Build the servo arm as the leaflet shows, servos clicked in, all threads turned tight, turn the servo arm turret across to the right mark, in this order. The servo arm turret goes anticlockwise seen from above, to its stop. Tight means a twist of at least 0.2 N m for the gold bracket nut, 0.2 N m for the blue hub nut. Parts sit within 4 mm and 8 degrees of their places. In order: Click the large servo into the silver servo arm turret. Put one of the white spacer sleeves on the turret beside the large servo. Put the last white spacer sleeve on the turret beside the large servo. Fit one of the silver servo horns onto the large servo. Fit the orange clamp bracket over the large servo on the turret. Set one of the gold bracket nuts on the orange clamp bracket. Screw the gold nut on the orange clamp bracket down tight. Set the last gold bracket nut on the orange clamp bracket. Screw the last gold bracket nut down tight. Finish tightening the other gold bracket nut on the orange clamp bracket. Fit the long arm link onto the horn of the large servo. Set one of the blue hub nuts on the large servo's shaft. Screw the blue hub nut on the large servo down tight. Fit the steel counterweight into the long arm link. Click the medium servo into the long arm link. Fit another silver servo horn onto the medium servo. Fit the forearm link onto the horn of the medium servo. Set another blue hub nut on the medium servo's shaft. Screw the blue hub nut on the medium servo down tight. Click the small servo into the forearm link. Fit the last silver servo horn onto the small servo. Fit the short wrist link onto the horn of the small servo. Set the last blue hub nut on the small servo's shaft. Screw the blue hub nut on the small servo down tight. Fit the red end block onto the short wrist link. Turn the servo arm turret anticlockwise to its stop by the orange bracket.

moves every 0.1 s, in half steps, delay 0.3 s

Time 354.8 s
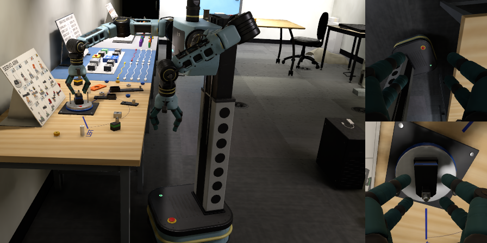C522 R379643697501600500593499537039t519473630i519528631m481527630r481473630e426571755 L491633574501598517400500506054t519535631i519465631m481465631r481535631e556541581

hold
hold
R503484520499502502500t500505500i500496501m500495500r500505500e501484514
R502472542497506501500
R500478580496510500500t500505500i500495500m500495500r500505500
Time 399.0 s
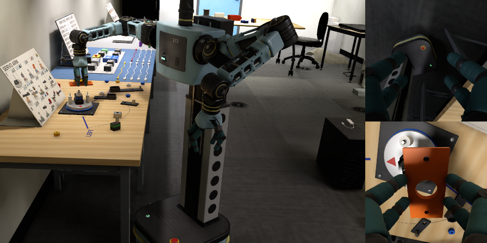C522 R381634705500600500463500593049t519468631i519533631m481533631r481468631e433571760 L525633534495598517404500472054t519535631i519465631m481465631r481535631e583542563

R501504485
R500506470
R500510454
R498512449499500502500
R498514458
R499516472499498502500
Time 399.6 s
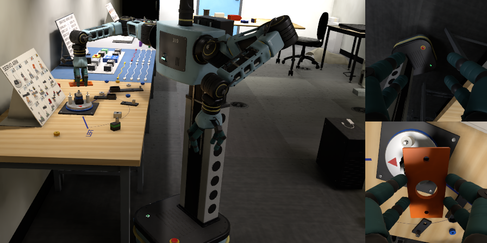C522 R381635703500600500463500593049t519468631i519533631m481533631r481468631e432571759 L526633534495598517404500472054t519535631i519465631m481465631r481535631e583542563

R502512488
hold
hold
hold
R500500500
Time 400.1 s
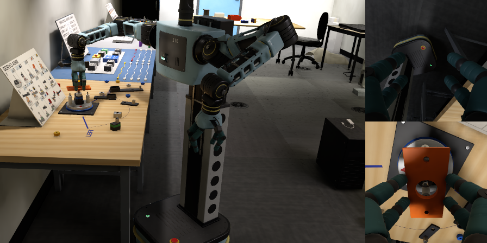C522 R381638696500600500463500593049t519468631i519533631m481533631r481468631e427571756 L525633534495598517404500472054t519535631i519465631m481465631r481535631e583542563

R500502500500502500500
R499508502
R499514502
R501520503
R502522501
R502522501
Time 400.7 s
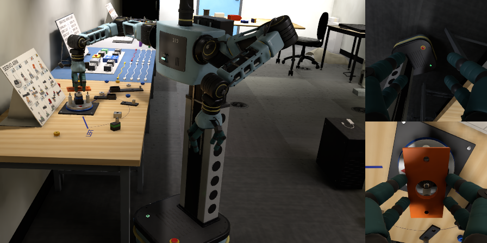C522 R381638695500600500463500593049t519468631i519533631m481533631r481468631e426571756 L525633534495598517404500472054t519535631i519465631m481465631r481535631e583542563

R502520501
hold
R502506501
hold
hold
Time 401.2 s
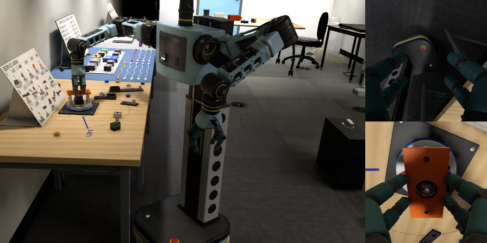C522 R380642695500600500463500593049t519468631i519533631m481533631r481468631e425571755 L525633534495598517404500472054t519535631i519465631m481465631r481535631e583542563

hold
R502508501
R502516501
hold
R502508501
hold
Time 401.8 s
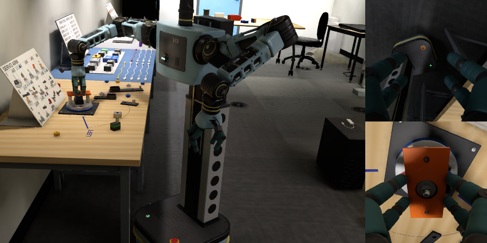C522 R380644695500600500464500593049t519468631i519533631m481533631r481468631e425571755 L525633534495598517404500472054t519535631i519465631m481465631r481535631e583542563

hold
Rt500507499i500489498m500487498r500513497
Rt500502500i500496500m500496500r500504500
R502500501t500499500i500501500m500501500r500499500
Rt500497500i500503500m500503500r500497500
Rt500495500i500505500m500505500r500495500
Rt500492500i500507500m500507500r500492500
Rt500495500i500504500m500507500r500494500
Rm500503500r500497500
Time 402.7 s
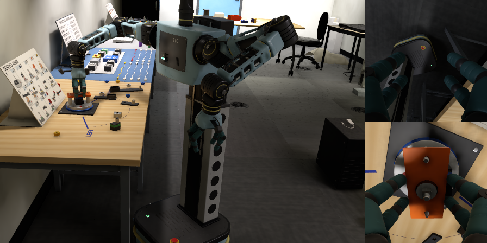C522 R380646695500600500464500593053t519466631i519535631m481535631r481466631e425571755 L526633534495598517404500472054t519535631i519465631m481465631r481535631e583542563

R502496501
R501480503m500499500
R502466501
R502466501
hold
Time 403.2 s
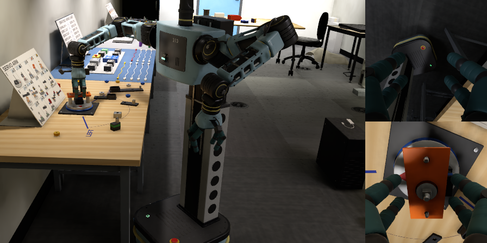C522 R380646695500600500464500593064t519460631i519540631m481541631r481460631e425571755 L525633534495598517404500472054t519535631i519465631m481465631r481535631e583542563

hold
hold
hold
R501482489500498500500t500506500i500494500m500494500r500506500
R502466471t500512500i500488500m500488500r500512500
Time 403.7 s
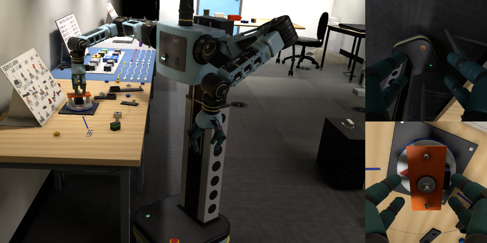C522 R380641695500600500463500593064t519460631i519540631m481541631r481460631e426571755 L526633534495598517404500472054t519535631i519465631m481465631r481535631e583542563

R500454436501494498500t500512500i500488500m500488500r500512500
R500458404502492496500t500502500i500497500m500497500r500503500
R500482375502488496500t500505499i500491498m500491498r500509498
R500510359502486496500t500502500i500497500m500497500r500503500e411496397
R501532352502486496500t500507499i500491498m500491498r500509498e414496382
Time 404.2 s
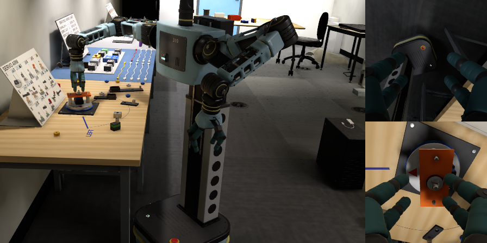C522 R380636689500600500462500592043t519471631i519530631m481530631r481470631e423571753 L526633534495598517404500472054t519535631i519465631m481465631r481535631e583542563

R500540350502486496500t500501500i500498500m500498500r500502500
R502544351501486498500i500501501m500501501r500499501
R500544350499486497500t500498501i500503501r500497501
R500546350499486497500
R500546350499486497500
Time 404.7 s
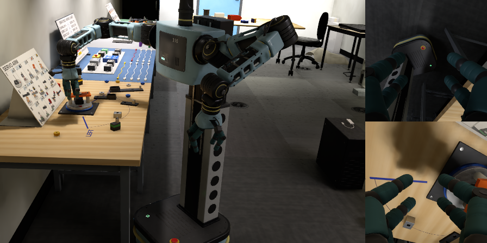C522 R380639660504600503453499588032t519475630i519524630m481524630r481477630e406570732 L525633534495598517404500472054t519535631i519465631m481465631r481535631e583541563

R502544355499486497500
R502542362498486499500
R503534386498488499500
R503526411
R500516445499494502500
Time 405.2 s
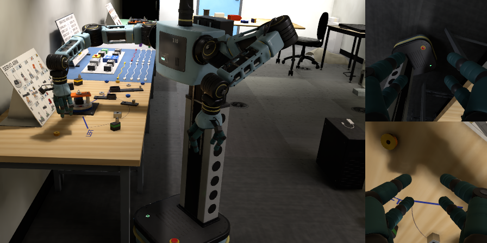C522 R380648633506600505446499584037t519473631i519526631m481526631r481474631e399575701 L526633534495598517404500472054t519535631i519465631m481465631r481535631e583541563

hold
R498504495
hold
hold
hold
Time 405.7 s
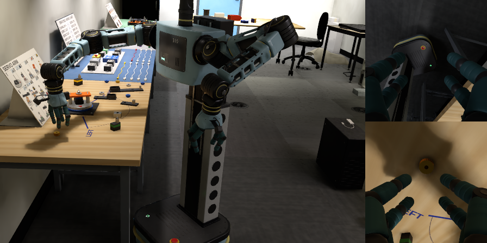C522 R380653615507600506441500581037t519473631i519526631m481526631r481474631e402579682 L526633534495598517404500472054t519535631i519465631m481465631r481535631e583541563

hold
hold
R498500504
hold
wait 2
R501518503
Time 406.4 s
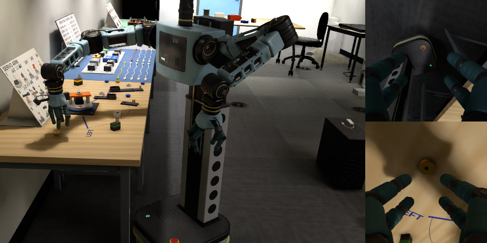C522 R380653615506600505440500580037t519473631i519526631m481526631r481474631e402579682 L526633534495598517404500472054t519535631i519465631m481465631r481535631e583541563

R500538504
R502552505
R500552504
R501538503
R501520503
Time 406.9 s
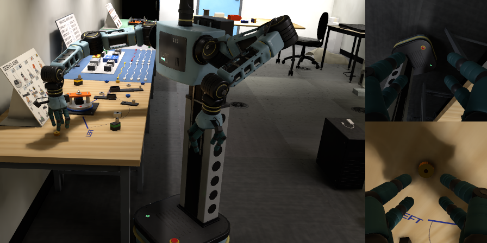C522 R380657615507600505440500580037t519473631i519526631m481526631r481474631e402580682 L526633534495598517404500472054t519535631i519465631m481465631r481535631e583541563

hold
hold
hold
Rt500507500i500494500m500493500r500506500
Rt500513500i500488500m500487500r500512500
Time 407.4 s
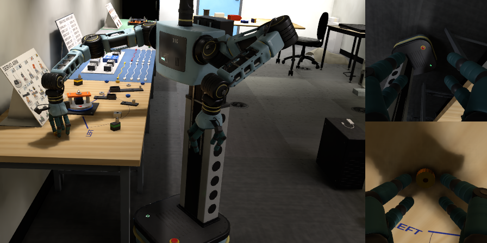C522 R380663615507600505440500580037t519473631i519526631m481526631r481474631e403584680 L526633534495598517404500472054t519535631i519465631m481465631r481535631e583541563

Rt500512500i500488500m500488500r500512500
Rt500503499i500496499m500495499r500504499
Rt500505497i500491496m500493496r500507497
R501500503t500509495i500485493m500488494r500511494
R501496503498500499500t500510496i500484494m500488495r500512495
R502480508t500511496i500484494m500491496
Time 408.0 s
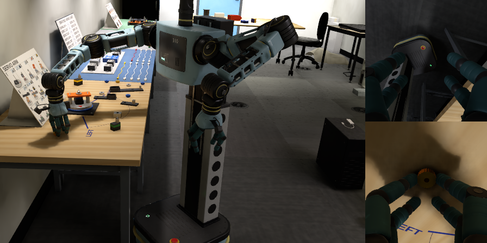C522 R380663615506600505440500580021t519483632i519519632m481516631r481484631e403584680 L526633534495598517404500472054t519535631i519465631m481465631r481535631e583541563

R503462520498496499500m500495498
R507452554500484500500
R511454593500472500500
R514456624500462500500e479458625
R518456642501458498500
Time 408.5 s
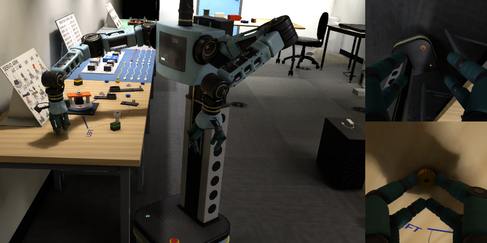C522 R380661616507600505440500580019t519483630i519518630m481506627r481493627e402583682 L526633534495598517404500472054t519535631i519465631m481465631r481535631e583541563

R520456647501456498500 L501498503
R521456650502454496500
R521456650502454496500
R521456650504454497500
R521456650503454499500
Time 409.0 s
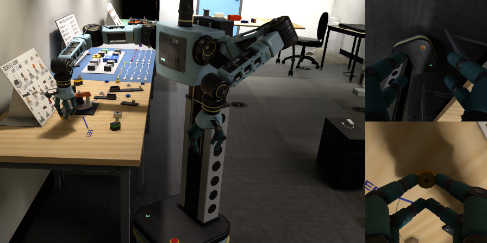C522 R382651639504600505423500563019t519483630i519518630m481506627r481493627e399575707 L526633534495598517404500472054t519535631i519465631m481465631r481535631e583542563

R521456650503452499500
R521456650501452498500
R521458650503450499500
R519468645503454499500
R520478639504458497500
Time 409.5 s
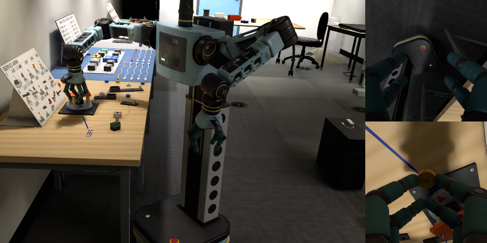C522 R386642669502600506406499535019t519483630i519518630m481506627r481493627e409571736 L526633534495598517404500472054t519535631i519465631m481465631r481535631e583542563

R516492618504466497500
R513502594504474497500
R509506559503484499500
hold
hold
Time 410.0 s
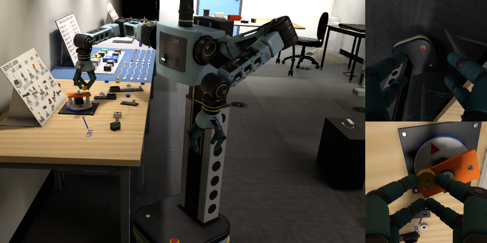C522 R389636695500600507400499507019t519483630i519518630m481506627r481493627e429572758 L526633534495598517404500472054t519535631i519465631m481465631r481535631e583542563

hold
hold
hold
hold
hold
hold
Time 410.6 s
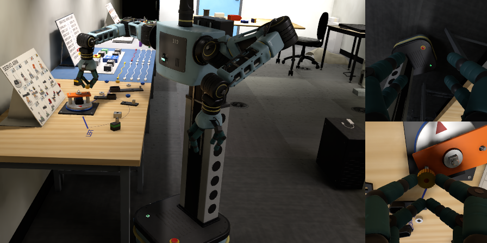C522 R390637704500600508400500498019t519483630i519518630m481506627r481493627e435572761 L526633534495598517404500472054t519535631i519465631m481465631r481535631e583542563

hold
R501506498500498500500
R502514496
R502520496
R503518499
R502512501
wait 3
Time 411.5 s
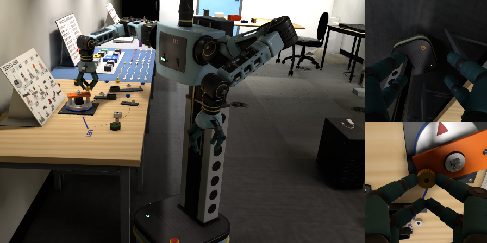C522 R390639704500600508400500497019t519483630i519518630m481506627r481493627e434572761 L526633534495598517404500472054t519535631i519465631m481465631r481535631e583542563

hold
R500502500
R500506500
R502512501
R502510501
Rt500510497i500483493
R502502501
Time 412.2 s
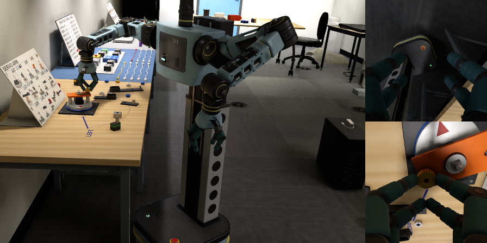C522 R390641704500600508400500497019t519483630i519518630m481506627r481493627e434572761 L526633534495598517404500472054t519535631i519465631m481465631r481535631e583542563

hold
hold
R507500499500528500500
R510500499500558500500
R515500497500594500500
R517500493500618500500
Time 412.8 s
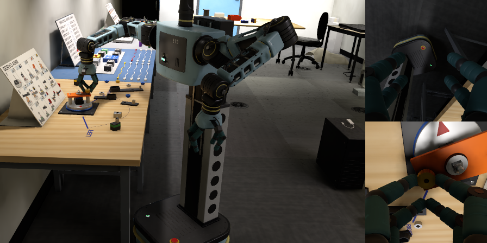C522 R390642704500600508400500497019t518483631i519518630m481506627r481493627e434572760 L526633534495598517404500472054t519535631i519465631m481465631r481535631e583542563

R517500489500634500500
R517500486498642499500e498506499 Le501500498
R514500483498644499500e501510498
R511500481498644499500
R506500481500644500500
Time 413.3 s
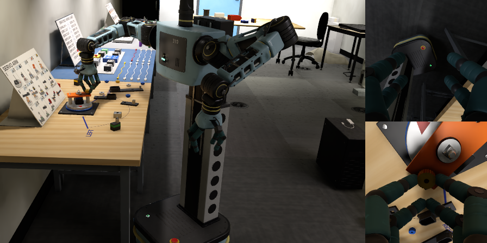C522 R393642703504600507417500556019t518483631i519518630m481506627r481493627e433572760 L526633534495598517404500472054t519535631i519465631m481465631r481535631e583542563

R502500480500644500500
R497500480500644500500
R493500480500644500500
R489500483498646499500e501504498
R485500485498646499500e502506501
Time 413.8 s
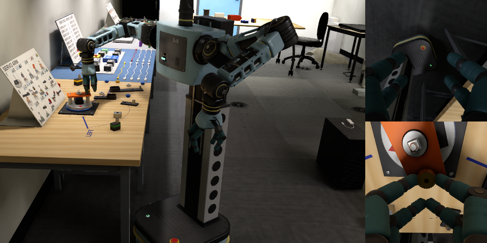C522 R395642699508600500494500600019t518483631i519518630m481506627r481493627e434573760 L526633534495598517404500472054t519535631i519465631m481465631r481535631e583542563

R482500490498644499500e504504502
R482500495500644500500e502502501
R480500498500644500500e502500501
R481500501500642500500e500500500
R484500505500626500500e502502501
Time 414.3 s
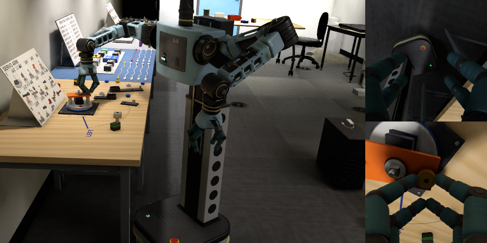C522 R392642695504600493587500549019t518483631i519518630m481506627r481493627e434573760 L526633534495598517404500472054t519535631i519465631m481465631r481535631e583542563

R487500507500604500500
R493500505500568500500
hold
hold
hold
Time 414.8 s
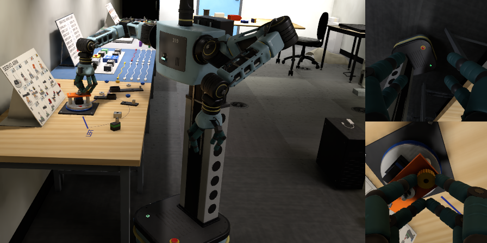C522 R388642695497600493591500459019t518483631i519518630m481506627r481493627e434573760 L526633534495598517404500472054t519535631i519465631m481465631r481535631e583542563

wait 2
Rt500505498i500491497m500498499r500502499
Rt500501500i500501500m500499500r500499500
Rt500498500i500502500m500502500r500498500
Rt500496500i500504500m500504500r500496500
Rt500495500i500506500m500510502r500492502
Rt500495500m500512503r500489503
Rt500498500i500501500m500511503r500490503
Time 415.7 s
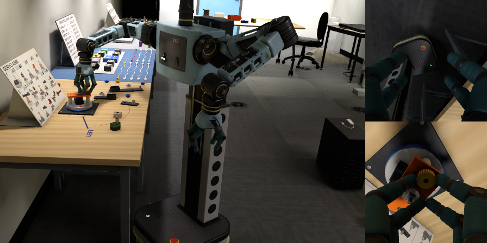C522 R387642695496600493584500445022t518481631i519519630m481507627r481492627e434573760 L526633534495598517404500472054t519535631i519465631m481465631r481535631e583542563

Rm500508502r500488503
R500494504m500505501r500487503
R498482504i500500501m500503501r500486504
R498478504m500502501r500485504
Rr500486503
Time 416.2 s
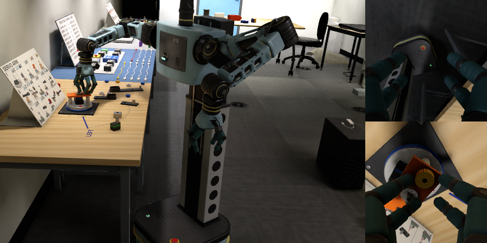C522 R388642695496600493584500445032t518476631i519524630m481520630r481485628e434573760 L526633534495598517404500472054t519535631i519465631m481465631r481535631e583542563

R501490507501502498500m500501500r500487502
R507494513505502496500
R510496519508502493500r500489501
R513498523511500492500
R512500520510486494500r500498500
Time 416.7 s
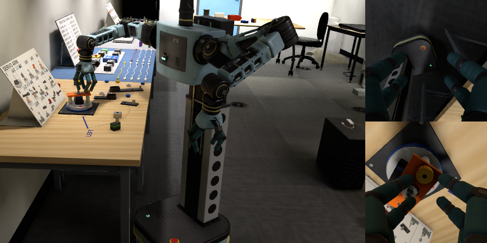C522 R388639695496600493584500445032t518476631i519524631m481523631r481477631e434573761 L526633534495598517404500472054t519535631i519465631m481465631r481535631e583542563

R508500514508458498500r500506499
R505500507505422498500r500508499
R504500502503388499500
R502500501500366500500r500504500e502500501
R502500501500356500500r500502500
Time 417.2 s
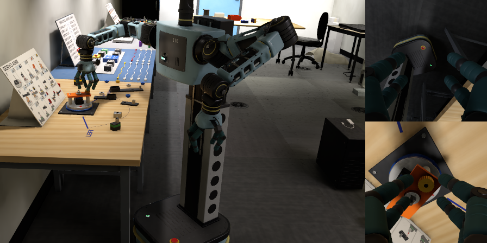C522 R390639699500600499585500448032t518476631i519524631m481523631r481468632e434573761 L525633534495598517404500472054t519535631i519465631m481465631r481535631e583542563

R502500501500352500500
R502498501500350500500e502502501
R502498501500350500500
R502498501500348500500
R501500503500348500500
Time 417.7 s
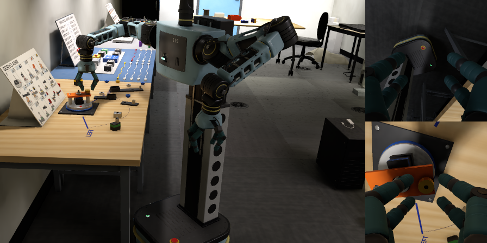C522 R390639699500600500596500527032t518476631i519524631m481523631r481476631e434572761 L526633534495598517404500472054t519535631i519465631m481465631r481535631e583542563

R501500503500350500500e503504499
R502500501499350502500
R502498501497350501500
R502500501498350499500
R502498501500350500500
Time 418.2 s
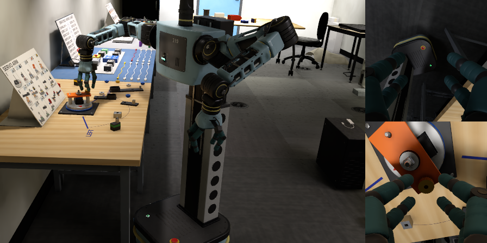C522 R390639699501600500523500597032t518476631i519524631m481523631r481476631e434572761 L526633534495598517404500472054t519535631i519465631m481465631r481535631e583542563

R502500501500350500500
R502500501500350500500e501502498
R502500501500348500500
R499498502500348500500
R501498503500360500500
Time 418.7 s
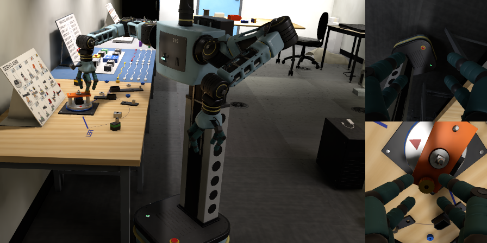C522 R390639699500600500419500559032t518476631i519524631m481523631r481476631e434572761 L526633534495598517404500472054t519535631i519465631m481465631r481535631e583542563

R502500501500378500500
R502506501500410500500
R502514501500448500500
R502518501500476500500
R502518501
